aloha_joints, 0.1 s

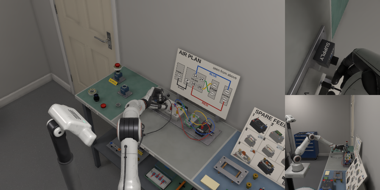R joints -42 38 90 -121 46 39, 772 369 74, 75 -55 -37, 59 81 -1, 7, tips 24 46 155, 25 87 157, 9 61 101, -14 58 90, -30 55 84. Torso joints 430. Base. Camera -298 -419 1307, 55 51 -66, 67 -74 -1
[-0.727, 0.656, 1.566, -2.120, 0.800, 0.684, 0.05, 0.024, 0.046, 0.155, 0.025, 0.087, 0.157, 0.009, 0.061, 0.101, -0.014, 0.058, 0.090, -0.030, 0.055, 0.084, 0.430, 0.000, 0.000, 0.000]

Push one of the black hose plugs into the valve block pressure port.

[-0.725, 0.657, 1.562, -2.119, 0.797, 0.683, 0.04, 0.024, 0.047, 0.155, 0.025, 0.086, 0.156, 0.009, 0.062, 0.104, -0.014, 0.058, 0.093, -0.030, 0.055, 0.085, 0.430, 0.000, 0.000, 0.000]
